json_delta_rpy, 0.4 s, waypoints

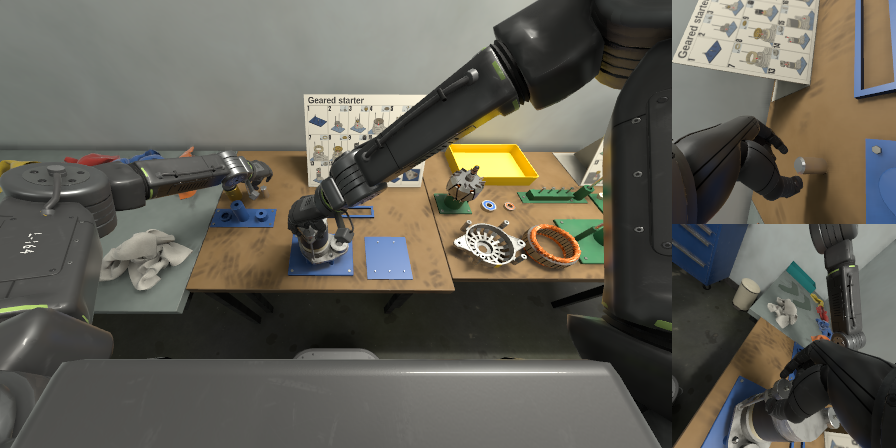R 380 61 204, 0 -1 -100, 20 98 -1, 18, tips 13 18 104, 13 61 105, 5 36 62, -8 34 55, -18 33 49. L 665 252 67, 23 29 -93, -79 62 0, 21, tips 13 -16 104, 13 -63 106, 5 -37 63, -8 -34 56, -18 -33 50. Base. Head 0 56. Camera 126 0 626, 56 0 -83, 0 -100 0

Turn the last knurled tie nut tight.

{"right": {"position": {"x": 2.2, "y": 0.2, "z": 3.0}, "rotation": {"roll": 0.7, "pitch": -0.3, "yaw": 36.1}, "thumb": {"thumb_x": -0.1, "thumb_y": -0.1, "thumb_z": 0.0}, "index": {"index_x": 0.4, "index_y": -0.4, "index_z": 0.0}, "middle": {"middle_x": -0.1, "middle_y": 0.1, "middle_z": 0.2}, "ring": {"ring_x": 0.0, "ring_y": 0.0, "ring_z": 0.1}, "little": {"little_x": 0.0, "little_y": 0.0, "little_z": 1.0}}, "left": {"position": {"x": -0.4, "y": 0.6, "z": 0.2}, "rotation": {"roll": -0.1, "pitch": 0.0, "yaw": 0.0}, "grip": 0.25, "thumb": {"thumb_x": -0.1, "thumb_y": 0.1, "thumb_z": -0.3}, "index": {"index_x": 0.0, "index_y": 0.2, "index_z": 0.0}, "middle": {"middle_x": 0.0, "middle_y": 0.0, "middle_z": 0.3}, "ring": {"ring_x": 0.0, "ring_y": 0.0, "ring_z": 0.1}, "little": {"little_x": 0.2, "little_y": 0.0, "little_z": 0.0}}, "base": {"forward": 0.1, "left": 0.1, "turn_left": 0.0}, "head": {"pan": 0.0, "tilt": -0.1}}
